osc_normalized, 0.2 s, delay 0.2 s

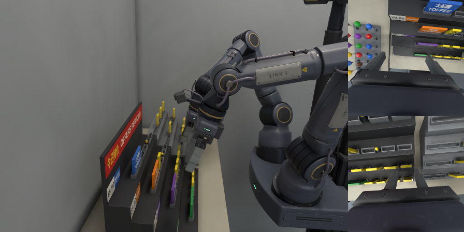R 456 -33 171, 35 0 -94, 0 -100 0, 42. L 424 333 274, 34 0 -94, 0 -100 0, 107. Base. Camera 421 1008 620, 7 -94 -33, -100 -8 2

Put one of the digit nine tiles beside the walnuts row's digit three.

[-0.066, -0.279, -0.052, 0.000, 0.000, 0.000, 0.24, 0.000, -0.002, 0.001, 0.000, 0.000, 0.000, -0.94, 0.000, 0.000, 0.000]
